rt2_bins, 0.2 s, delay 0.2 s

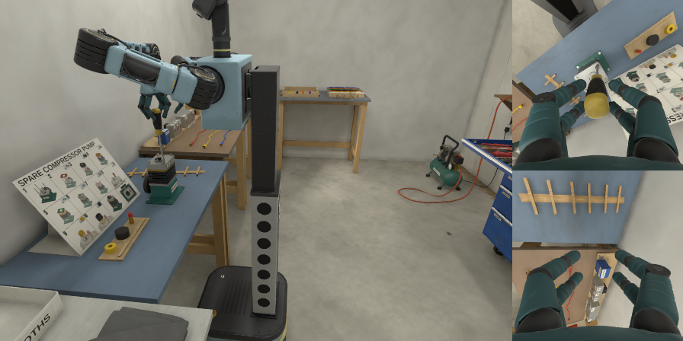R 404 -327 325, 36 -9 -93, 92 19 34, 46, tips 18 -31 131, 19 31 131, -19 31 131, -19 -31 131. L 314 27 378, 0 0 -100, 53 85 0, 30, tips 19 23 131, 19 -23 131, -19 -23 131, -19 23 131. Base. Camera -204 1111 667, 11 -90 -42, -99 -12 0

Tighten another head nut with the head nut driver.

0 128 128 128 128 128 128 149 128 128 128 128 128 128 128 128 128 128 128 128 128 128 128 128 128 128 188 128 128 128 128 128 128 128 128 128 128 128 128 128 128 128
